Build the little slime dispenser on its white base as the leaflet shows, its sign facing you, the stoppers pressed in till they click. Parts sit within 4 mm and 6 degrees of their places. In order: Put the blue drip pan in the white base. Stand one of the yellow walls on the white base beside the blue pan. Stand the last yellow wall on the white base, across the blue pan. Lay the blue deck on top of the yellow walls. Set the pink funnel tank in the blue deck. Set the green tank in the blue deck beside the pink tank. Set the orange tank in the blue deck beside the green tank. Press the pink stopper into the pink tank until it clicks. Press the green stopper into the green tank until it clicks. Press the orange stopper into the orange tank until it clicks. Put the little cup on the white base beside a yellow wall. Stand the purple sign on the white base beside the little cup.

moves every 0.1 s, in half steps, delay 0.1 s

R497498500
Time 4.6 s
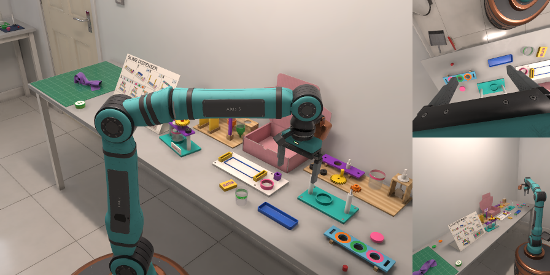C531 R571694507500600500431500572110

R497504506500508500500
R496516513500518500462
R494534527500536500500
R491554540500554500500
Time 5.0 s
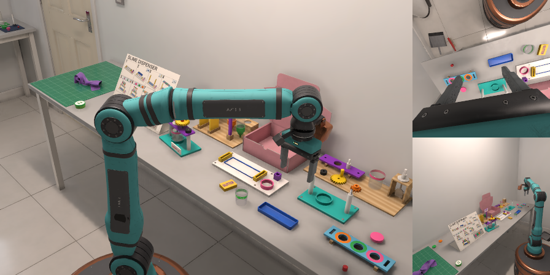C531 R571695508500600500435500576078

R490568551500568500500
R490578556500576500500
R491580559501580498500
R492582557501582498500
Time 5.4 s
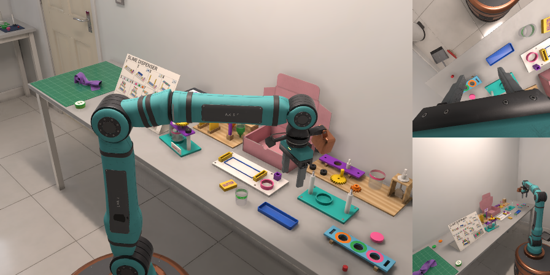C531 R570707516499600500467500594072

R492580558501582498500
R491580557500582500500
R491580560500580500500
R490582559500580500500
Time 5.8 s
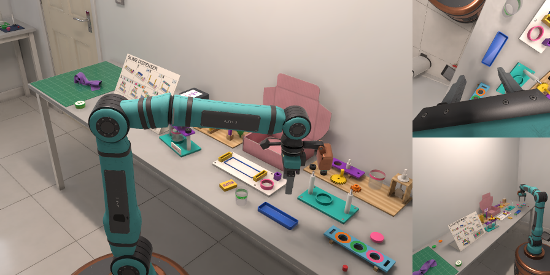C531 R569720525500600500513500599072

R491586559500580498500
R490592557499578498500
R491594550500568500500
R492594539500554500500
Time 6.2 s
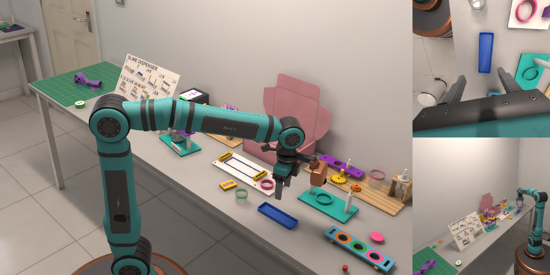C531 R568735535500600500554500584072

R494580526502536499500
R496562514502520499500
R497540506
R499524501
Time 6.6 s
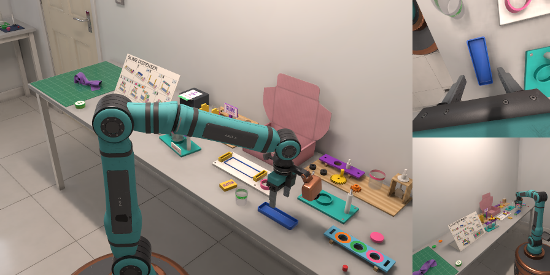C531 R568748539500600500570500571072

R499512501
hold
R497500500
hold
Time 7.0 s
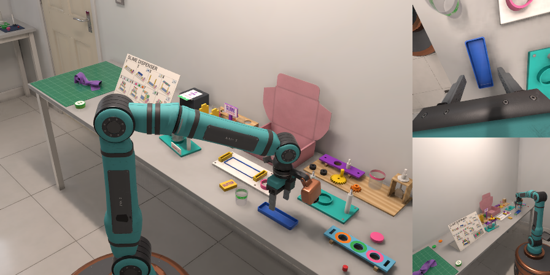C531 R568751539500600500571500571072

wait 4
R497496500
R494494500
hold
hold
hold
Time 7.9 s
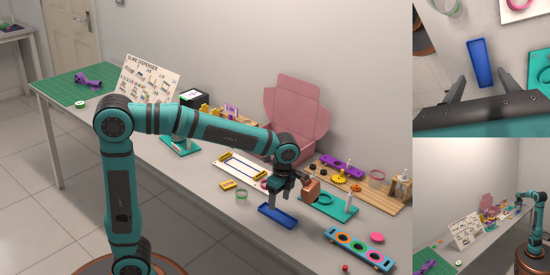C531 R567750539500600500571500571072

R499502501
R499518501
R497536503
R496554501
R494560503
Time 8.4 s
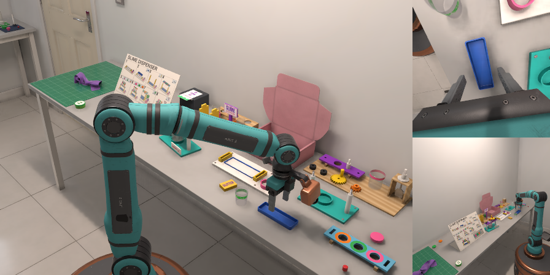C531 R567753539500600500571500571072

R496554501
R496542501
R497526500
R497514500
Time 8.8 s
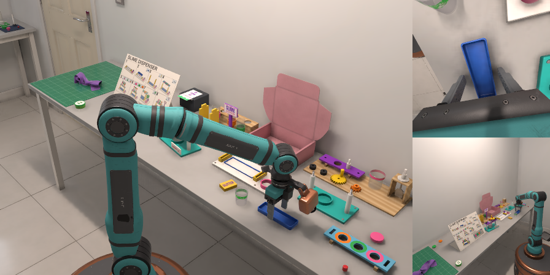C531 R567762540500600500571500571072

R497506500
hold
hold
hold
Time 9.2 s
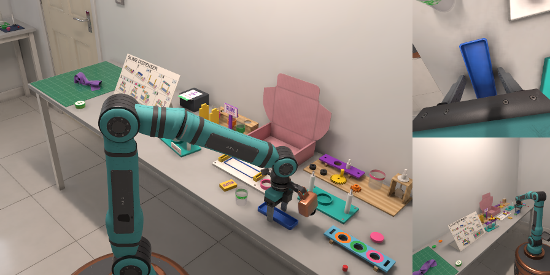C531 R567764540500600500571500571072

R497498500500500500474
hold
hold
hold
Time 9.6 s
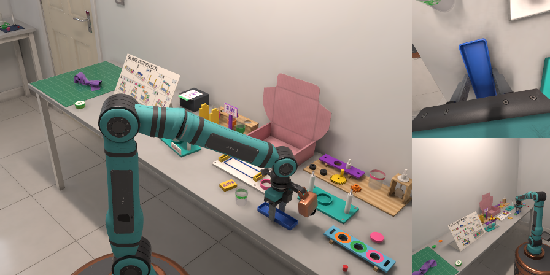C531 R567764540500600500571500571049

R499494501
R500476503500500500495
R501454510
R506434534
R510426564
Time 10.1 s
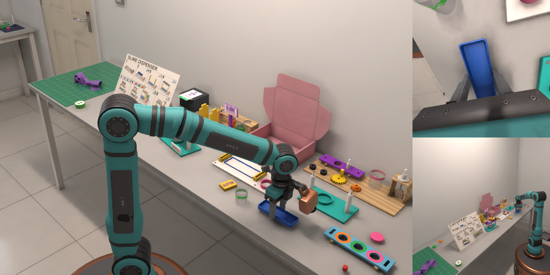C531 R567760541500600500571500571049

R517436602
R520452630
R504470648500502500500
R481480654
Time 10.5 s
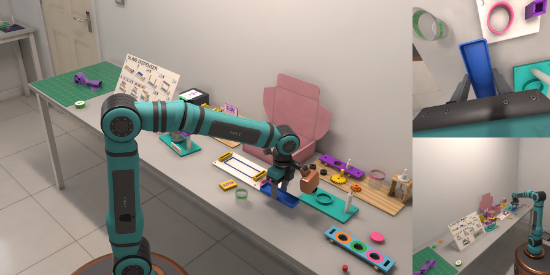C531 R570751556500600500571500571049

R449484650
R424486642
R406488626
R399490611
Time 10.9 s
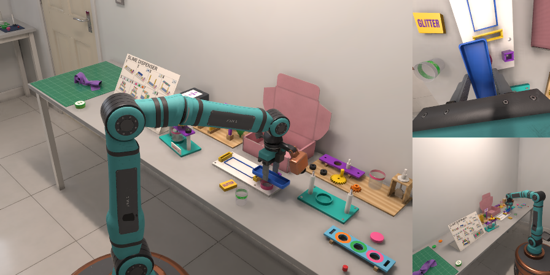C531 R563749580500600499571500570049

R407490588
R420492570
R440494550
R455496534
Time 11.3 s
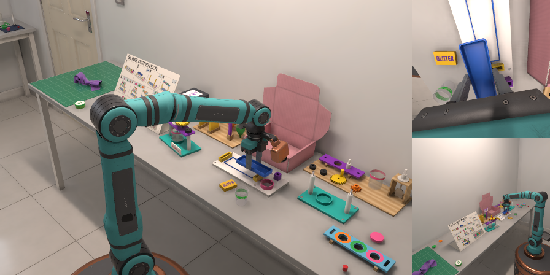C531 R549747595501600499571500570049

R472496520
R482496510
hold
R496498501
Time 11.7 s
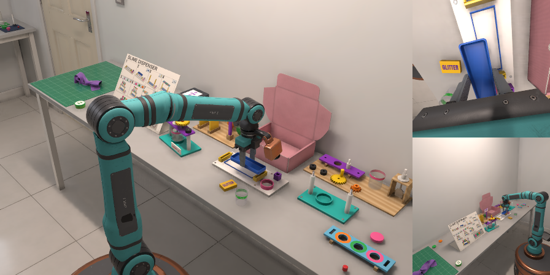C531 R544747599500600500571500570049

hold
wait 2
R494500517
R489504537
R484512562
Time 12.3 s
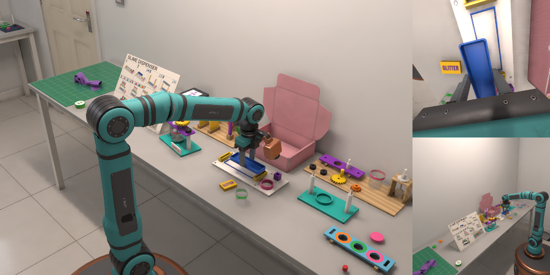C531 R544747599500600500571500570049

R482522575
R484534568
R488542552500500500500
R492540531
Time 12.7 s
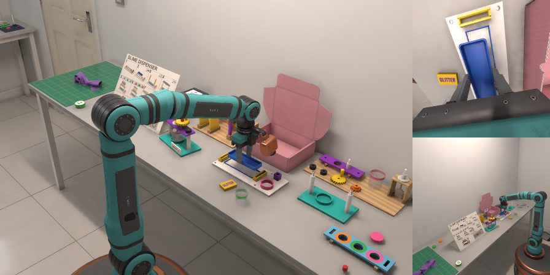C531 R542751610500600499571500570049

R493532516
R496522504
R497512500
hold
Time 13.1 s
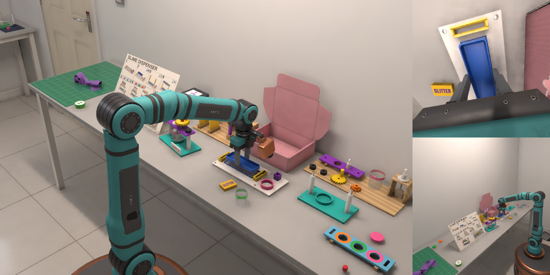C531 R541757614500600499571500570049

hold
hold
R500500500
R500504500
R499508499
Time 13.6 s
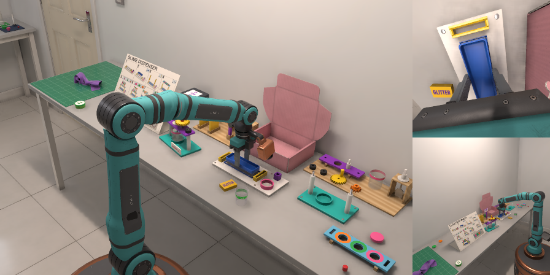C531 R541758614500600500571500570049

R499508499
R499508499
R499508499
R499510499
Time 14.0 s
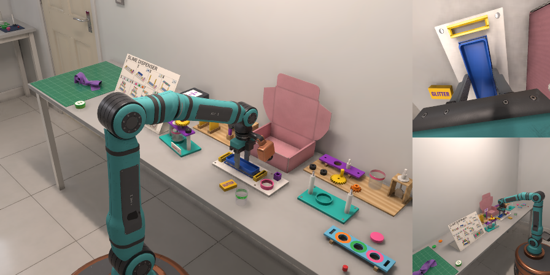C531 R541759614500600499571500570049

R499510499
R499508499
R499506499
hold
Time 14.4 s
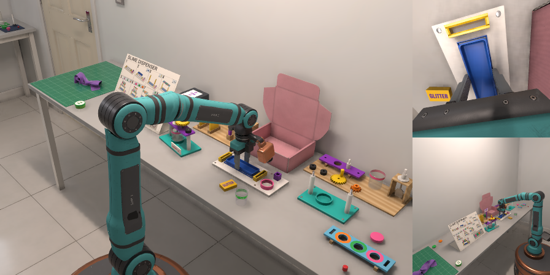C531 R541761614500600500571500570049

hold
R499498499500500500500
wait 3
R499498499500500500513
hold
hold
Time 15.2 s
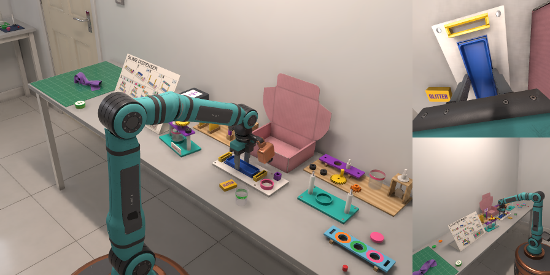C531 R541761614500600500571500570050

hold
R499498499499500499500
hold
R497496500
R497482500500500500500
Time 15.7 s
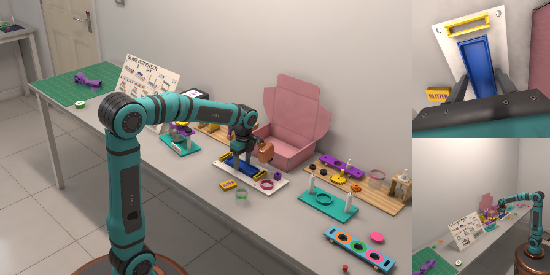C531 R541761614501600500571500570062

R499462501
R493430516500490500500
R485404538500478500500
R473390569500460500500
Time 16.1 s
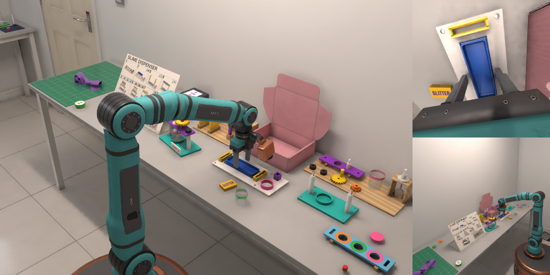C531 R541757615501600500571500571062

R463390598500444500500
R457400617500432500500
R452408629501424502467
R449416634501422502500
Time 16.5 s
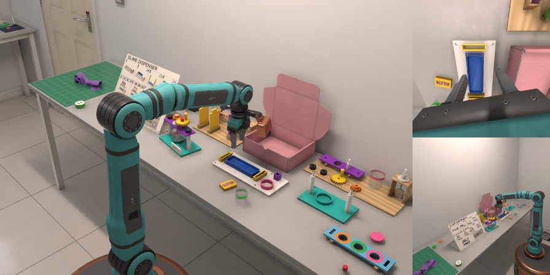C531 R536740628501600499549500587062

R449420635501420502500
R449422637501420502500
R448422638502420502500
R449424638502420502500
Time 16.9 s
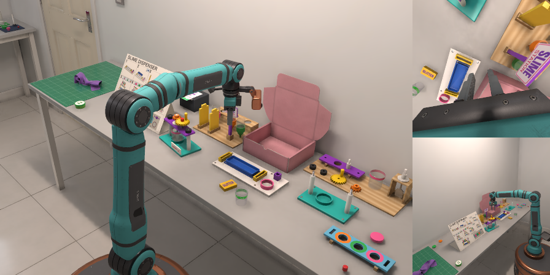C531 R528726650501600499507501600029

R448426636502422500500
R451438634502422500500
R450456629502424501500
R457490614501432503500
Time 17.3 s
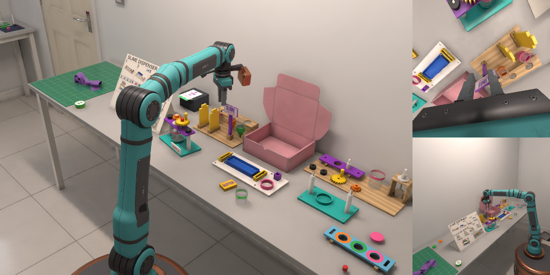C531 R520714672501600500463501593029

R464524594499444502500
R475554567502460501500
R485570542502476501500
R491568519502488501500
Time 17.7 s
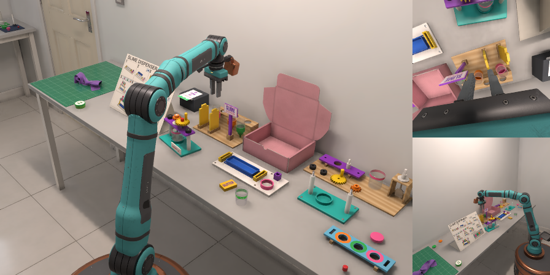C531 R514716689500600499434501575029

R496556507
R499538501
R500522500
R500510497
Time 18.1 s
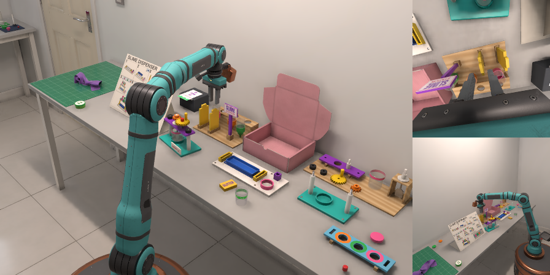C531 R512726692500600500430500572029

hold
hold
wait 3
R501496496
R503496494
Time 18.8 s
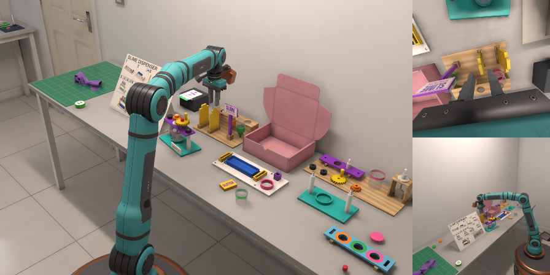C531 R512728692500600500430500572029

hold
hold
hold
R500518497
R501538499
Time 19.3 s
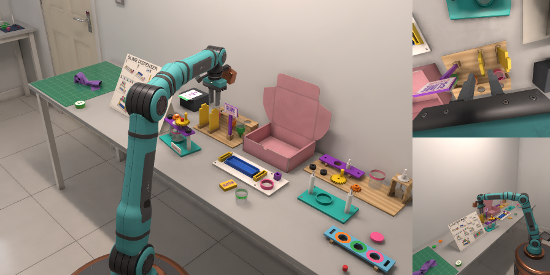C531 R513728692500600500430500572029

R501560499
R501568499
R500562497
R500548497
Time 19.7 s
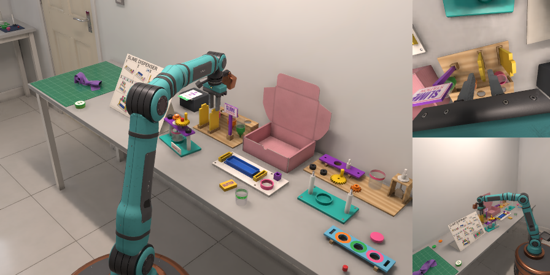C531 R513736692500600500430500572029

R500530497
R500516497
R500506497
hold
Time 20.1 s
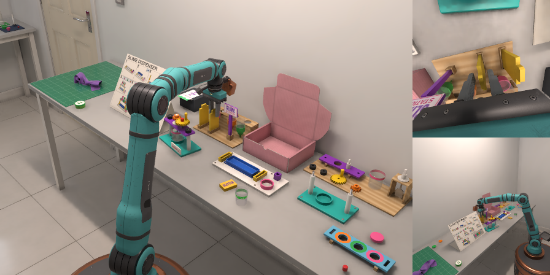C531 R513743692500600500430500572029

hold
hold
R500498497500500500471
hold
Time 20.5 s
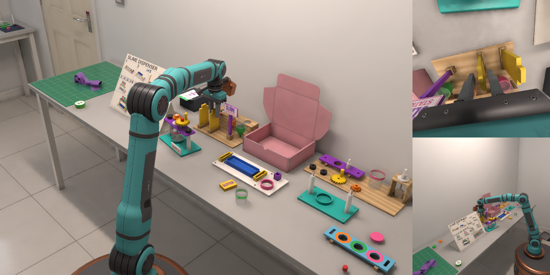C531 R513743692500600500430500572025

hold
hold
R500486497
R500468497
R500438494
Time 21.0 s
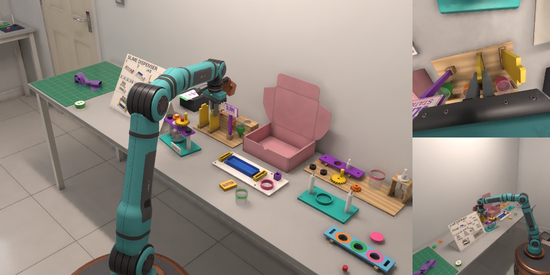C531 R513743692500600500430500572007

R501408487
R502392469
R503390442
R506412408
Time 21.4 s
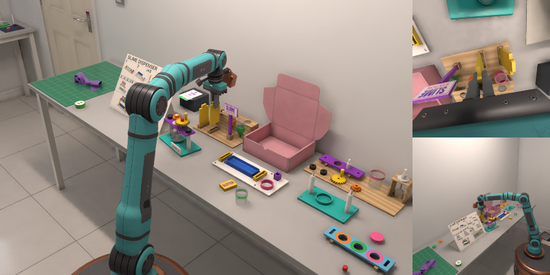C531 R513729690500600500430500572007

R507442375
R511474351
R515496339
R523512336
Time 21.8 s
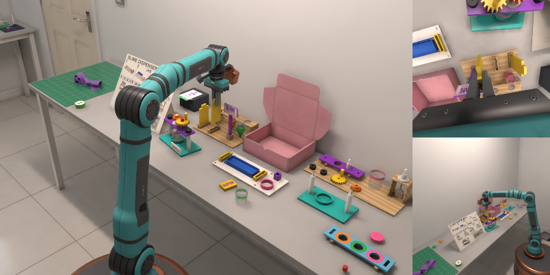C531 R515720670500600500430500572007

R535518338
R553522345
R573524353
R589524360
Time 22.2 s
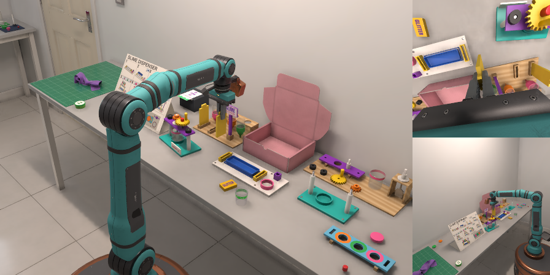C531 R521723644500600500430499572007

R597522366
R603520368
R604518370
R604514370
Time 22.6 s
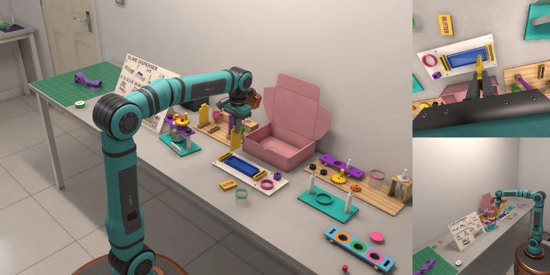C531 R536727623499600500430499572007

R600514374
R590516387
R576518407
R557522433
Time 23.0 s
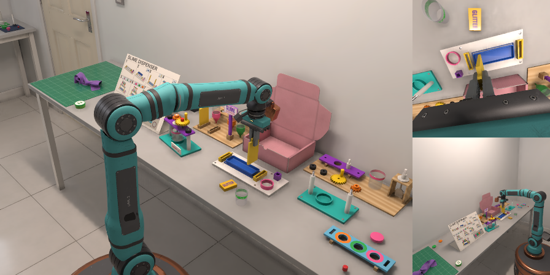C531 R552730603499600500430499572007

R536524457
R519524477
R507518490
hold
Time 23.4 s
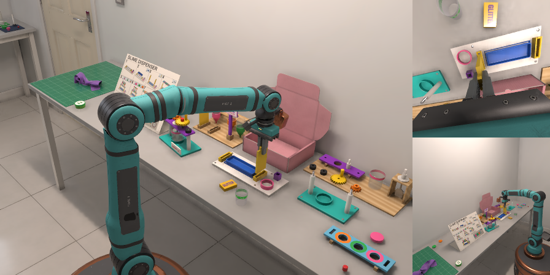C531 R558734596500600500430500572007

R499504499
hold
hold
hold
hold
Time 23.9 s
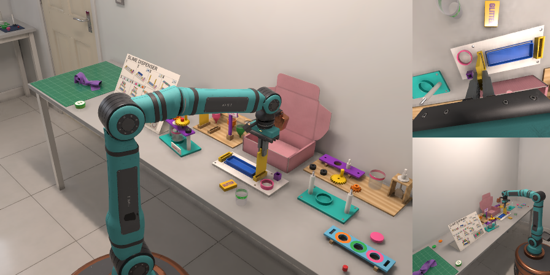C531 R558735596500600500430500572007

hold
R496498501
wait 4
R497500500
R497504500
R497508500
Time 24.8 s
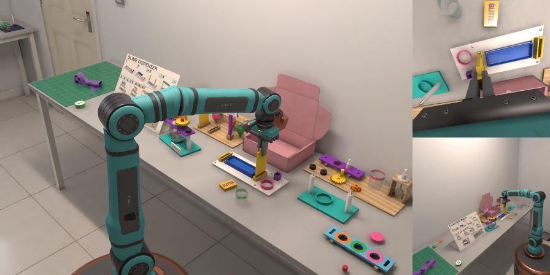C531 R558735596500600500430500572007

R497512500
R497512500
R497512500
R499512499
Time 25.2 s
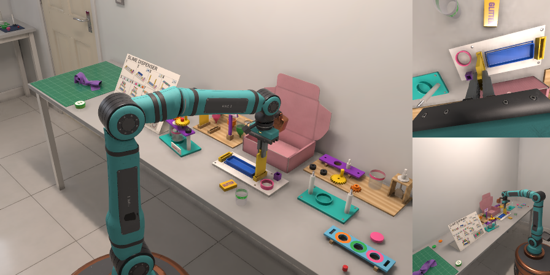C531 R558737596500600500430500572007

R499512499
R497512500
R497512500
R497512500
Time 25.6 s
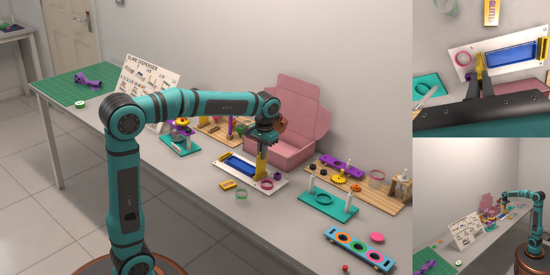C531 R558740596500600500430500572007

R497512500
R497512500
hold
hold
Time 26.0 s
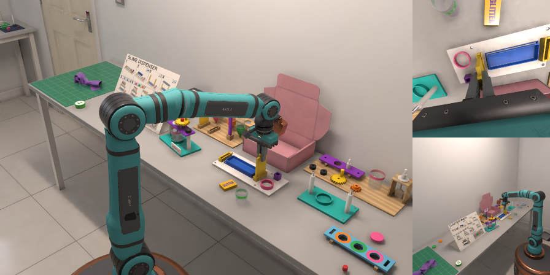C531 R558742596500600499430500572007

hold
R499498499
hold
hold
hold
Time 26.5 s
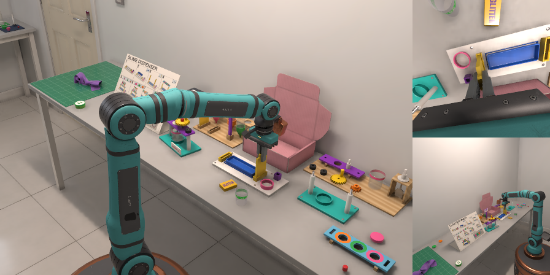C531 R558742596500600500430500572007

R497498500
hold
R497498500500500500513
hold
R499496499
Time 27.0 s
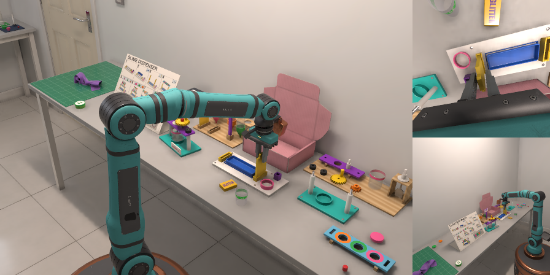C531 R558742596500600500430500572020

hold
hold
R497496500
R497488500
